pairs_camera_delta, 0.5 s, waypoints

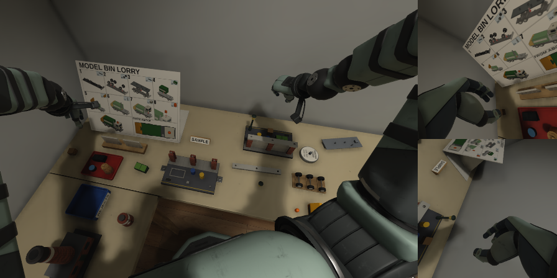R 246 -141 626, 33 19 92, -69 -62 38, 15, tips 13 20 105, 13 59 105, 5 36 63, -9 34 55. L -427 -59 616, -12 64 76, 47 71 -52, 26, tips 12 -20 104, 20 -59 105, 5 -58 105, -8 -34 55. Base. Head -18 57. Camera 1564, 0 -54 -84

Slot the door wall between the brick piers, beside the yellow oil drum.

R: grip=-1 thumb thumb_x=+0 thumb_y=+0 thumb_z=+0 index index_x=+0 index_y=-1 index_z=+0 middle middle_x=+0 middle_y=+0 middle_z=+0 ring ring_x=+0 ring_y=+0 ring_z=+0 | L: position x=+13 y=+7 z=+79 rotation rx=-0.5 ry=+4.1 rz=+34.9 grip=+1 thumb thumb_x=+0 thumb_y=+1 thumb_z=+0 index index_x=+0 index_y=+0 index_z=+0 middle middle_x=+0 middle_y=-1 middle_z=+0 ring ring_x=+0 ring_y=+0 ring_z=+1 | base forward=+0 left=+0 turn_left=+0.0 | head pan=+0.1 tilt=+0.0
